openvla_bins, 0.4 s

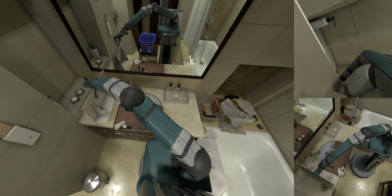R -441 -91 810, -6 7 100, -97 -23 -5, 0, tips 16 37 124, 17 50 125, 6 45 63. Base. Head 8 55. Camera 1754, 0 -57 -82

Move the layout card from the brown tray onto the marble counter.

126 140 163 141 129 118 0 128 128 128 128 128 128 128 128 128 128 128 128 128 128
